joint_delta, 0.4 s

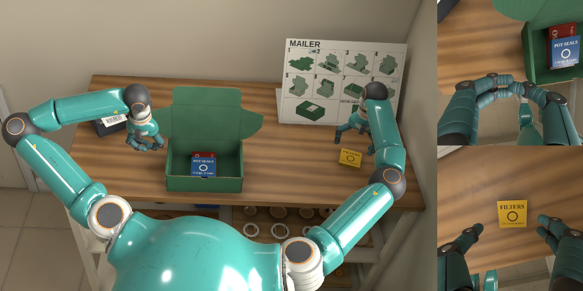R joints 118 67 -70 55 -88 97 -70, 667 -368 81, 5 1 -100, -8 -100 -1, 92, tips 0 -55 145, 12 54 146, -12 54 146. L joints 140 97 -80 129 -69 93 -25, 416 253 149, 14 -1 -99, 1 -100 1, 0, tips 0 6 129, 12 -3 130, -12 -3 130. Torso joints 299. Base. Camera -489 -131 1234, 66 12 -74, 23 -97 4

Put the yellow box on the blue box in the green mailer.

R482493497491495482495501t500500500m500500500 L500500500499500500500500t500499499i500501500m500501499 B500500500
